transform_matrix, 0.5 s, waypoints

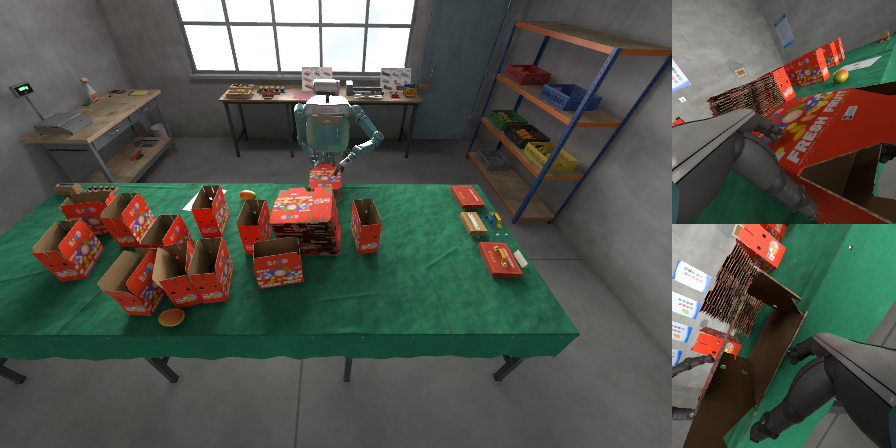R 450 -15 44, 55 83 4, 75 -47 -46, 96, tips 16 -12 123, 21 106 124, 4 106 125. L 568 103 128, 7 -42 -91, -82 49 -29, 96, tips 15 12 123, 21 -105 124, 4 -106 125. Base. Camera 2488 98 1322, -74 0 -67, -2 100 1
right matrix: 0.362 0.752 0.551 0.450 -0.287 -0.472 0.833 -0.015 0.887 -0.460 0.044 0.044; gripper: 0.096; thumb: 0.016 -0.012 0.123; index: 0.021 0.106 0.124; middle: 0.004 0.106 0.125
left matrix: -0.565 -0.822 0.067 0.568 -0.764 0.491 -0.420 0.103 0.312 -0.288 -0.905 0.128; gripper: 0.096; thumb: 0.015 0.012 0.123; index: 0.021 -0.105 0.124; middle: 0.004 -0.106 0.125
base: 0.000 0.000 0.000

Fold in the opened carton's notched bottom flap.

right matrix: 0.375 0.774 0.510 0.465 -0.186 -0.476 0.860 -0.006 0.908 -0.417 -0.034 0.065; middle: 0.004 0.107 0.125
left matrix: -0.558 -0.829 0.045 0.565 -0.767 0.494 -0.411 0.105 0.318 -0.263 -0.911 0.122; gripper: 0.088; index: 0.021 -0.106 0.124; middle: 0.004 -0.095 0.127
